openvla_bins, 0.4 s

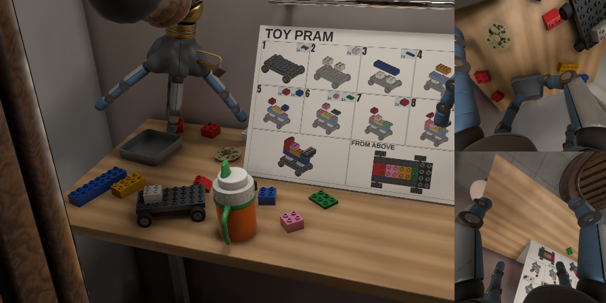R 414 -28 991, 10 87 48, -78 -23 58, 195, tips 0 -110 179, 109 0 179, 0 109 179, -109 0 179. L -116 -68 1433, -13 89 44, 10 45 -89, 45, tips 0 32 178, 146 0 157, 0 -32 179, -146 0 157. Base. Camera 716, -10 -87 -48

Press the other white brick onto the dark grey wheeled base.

128 128 128 128 128 128 255 128 128 128 128 128 128 128 128 128 128 128 128 142 126 162 129 124 136 59 128 128 128 128 128 128 128 128 128 128 128 128 128 128 128
